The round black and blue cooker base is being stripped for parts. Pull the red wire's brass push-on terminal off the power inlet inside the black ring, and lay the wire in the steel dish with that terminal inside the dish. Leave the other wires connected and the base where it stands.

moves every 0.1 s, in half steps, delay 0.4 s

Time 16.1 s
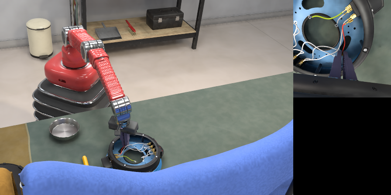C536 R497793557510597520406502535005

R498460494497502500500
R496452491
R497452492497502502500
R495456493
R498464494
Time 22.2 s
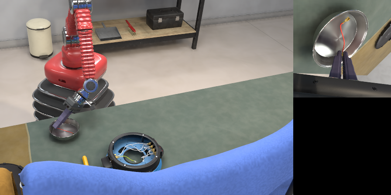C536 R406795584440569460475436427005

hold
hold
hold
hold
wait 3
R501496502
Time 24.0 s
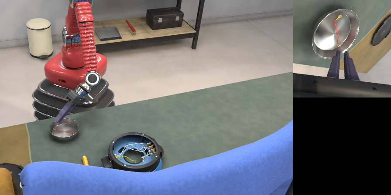C536 R409784586440570460473436428012

R509448506495508496500
R502470503
R500486503499502498500
R500496500
hold
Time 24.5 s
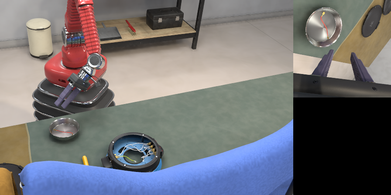C536 R414762589441569460463432437056

hold
hold
hold
hold
hold
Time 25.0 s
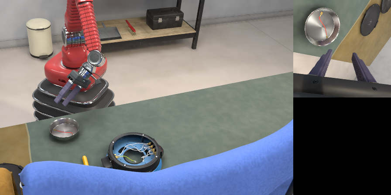C536 R414760589441570460461432438060

hold
hold
hold
hold
hold
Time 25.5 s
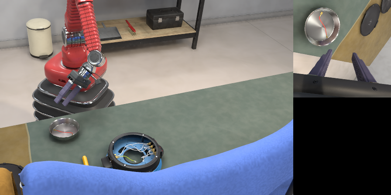C536 R414760589441570460461432438060

hold
hold
hold
hold
hold
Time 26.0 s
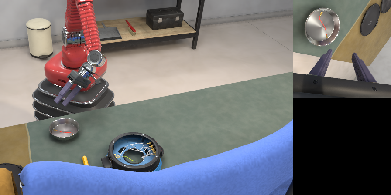C536 R414760589441570460461432438060

done
